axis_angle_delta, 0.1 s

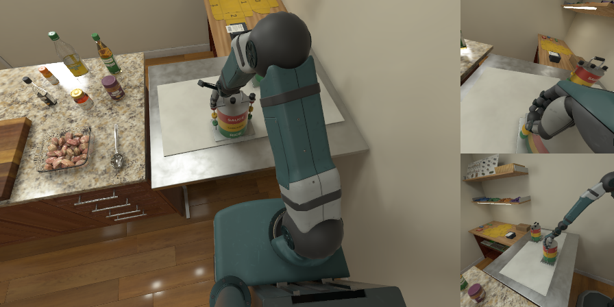R 629 195 231, -3 40 -92, 95 -28 -16, 17, tips 14 29 124, 24 60 125, 7 63 125. Base. Head -4 62. Camera 4 170 934, 46 -4 -88, -7 -100 0

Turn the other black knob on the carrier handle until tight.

position: 0.0 -0.1 0.1; rotation: 0.61 0.76 -0.24 0.5; gripper: 2.2; thumb: 0.0 -0.3 0.0; index: 0.0 0.3 0.0; middle: -0.1 0.4 0.0
base: 0.0 0.0 0.0
